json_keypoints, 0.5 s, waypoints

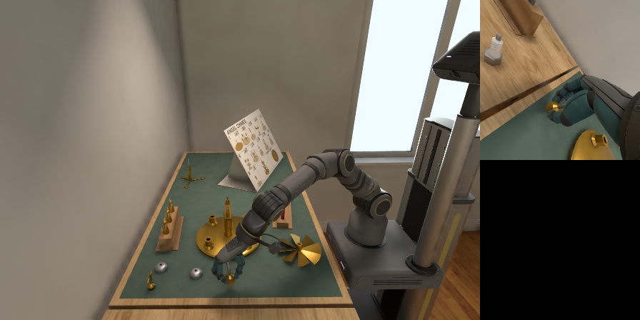R 566 321 845, 0 0 -100, 96 27 0, 17, tips 13 23 104, 20 51 105, 6 54 105. Base. Camera 533 860 1414, 0 -92 -40, -100 0 -1
{"arm": {"points": [566.5, 321.3, 965.4, 548.4, 316.1, 845.4, 584.4, 326.1, 845.4], "thumb": [13.2, 22.7, 103.7], "index": [19.5, 51.4, 104.9], "middle": [5.7, 54.1, 104.9]}, "base": [0.0, 0.0, 0.000]}

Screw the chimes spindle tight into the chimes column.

{"arm": {"points": [498.2, 256.3, 1050.3, 488.6, 252.5, 930.3, 508.2, 260.0, 930.3], "thumb": [13.9, 37.2, 100.0], "index": [19.1, 44.8, 102.8], "middle": [5.0, 46.9, 101.9]}, "base": [0.0, 0.1, 0.000]}
